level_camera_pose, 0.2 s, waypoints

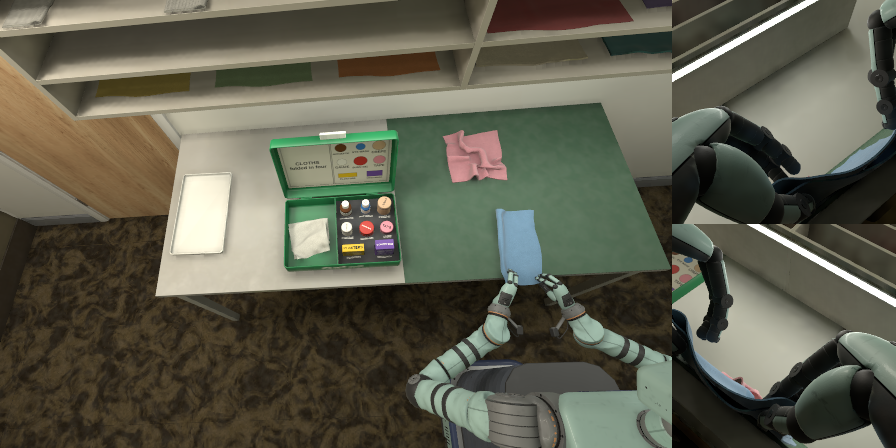R 586 1193 294, -42 54 73, -17 -84 52, 0, tips 12 32 105, 18 41 105, 3 41 106. L 492 1186 300, 37 54 76, -13 84 -53, 17, tips 13 -25 105, 18 -55 105, 4 -54 105. Base. Camera 1209, -7 92 39, 100 7 0
R647798323458554573483416552000t500500500i500500500m500500500 L623797325537554576487584447017t500500500i500500500m500500500 B500500500

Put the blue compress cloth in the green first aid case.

Rt505532483i498480489m501488492 L623797325536554576487584447009t500496500i500504500m500505500
